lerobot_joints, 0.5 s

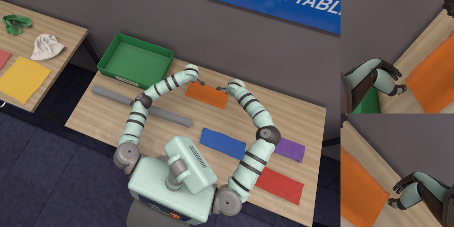R joints 121 42 -113 71 108 -56 73, 693 -110 102, -9 0 -100, 100 0 -9, 23, tips 13 22 104, 17 57 106, 3 57 105. L joints 84 33 -41 71 76 -104 76, 689 102 103, -8 0 -100, -100 1 8, 22, tips 13 -22 104, 18 -57 105, 3 -57 105. Torso joints 154. Base. Camera 83 13 1122, 32 13 -94, 38 -93 0
{"right_j1.pos": 120.8, "right_j2.pos": 41.8, "right_j3.pos": -113.0, "right_j4.pos": 70.9, "right_j5.pos": 108.4, "right_j6.pos": -56.3, "right_j7.pos": 73.1, "right_grip.pos": 28, "right_thumb_x.pos": 12.6, "right_thumb_y.pos": 21.6, "right_thumb_z.pos": 104.3, "right_index_x.pos": 17.3, "right_index_y.pos": 56.7, "right_index_z.pos": 105.5, "right_middle_x.pos": 3.3, "right_middle_y.pos": 56.9, "right_middle_z.pos": 105.2, "left_j1.pos": 84.2, "left_j2.pos": 32.6, "left_j3.pos": -41.4, "left_j4.pos": 71.2, "left_j5.pos": 76.2, "left_j6.pos": -103.8, "left_j7.pos": 75.7, "left_grip.pos": 27, "left_thumb_x.pos": 12.8, "left_thumb_y.pos": -22.2, "left_thumb_z.pos": 104.4, "left_index_x.pos": 17.9, "left_index_y.pos": -56.6, "left_index_z.pos": 105.4, "left_middle_x.pos": 3.3, "left_middle_y.pos": -56.6, "left_middle_z.pos": 104.8, "t1.pos": 154.2, "forward.pos": 0.0, "left.pos": 0.0, "turn_left.pos": 0.0}

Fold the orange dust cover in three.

{"right_j1.pos": 117.5, "right_j2.pos": 38.3, "right_j3.pos": -117.1, "right_j4.pos": 68.6, "right_j5.pos": 98.0, "right_j6.pos": -46.8, "right_j7.pos": 78.0, "right_grip.pos": 33, "right_thumb_x.pos": 12.6, "right_thumb_y.pos": 19.6, "right_thumb_z.pos": 104.3, "right_index_x.pos": 17.3, "right_index_y.pos": 58.7, "right_index_z.pos": 105.5, "right_middle_x.pos": 3.3, "right_middle_y.pos": 58.9, "right_middle_z.pos": 105.2, "left_j1.pos": 81.1, "left_j2.pos": 30.4, "left_j3.pos": -43.5, "left_j4.pos": 66.8, "left_j5.pos": 64.6, "left_j6.pos": -90.3, "left_j7.pos": 70.1, "left_grip.pos": 32, "left_thumb_x.pos": 12.8, "left_thumb_y.pos": -20.2, "left_thumb_z.pos": 104.4, "left_index_x.pos": 17.9, "left_index_y.pos": -58.6, "left_index_z.pos": 105.4, "left_middle_x.pos": 3.3, "left_middle_y.pos": -58.6, "left_middle_z.pos": 104.8, "t1.pos": 154.2, "forward.pos": 0.0, "left.pos": 0.2, "turn_left.pos": 0.0}
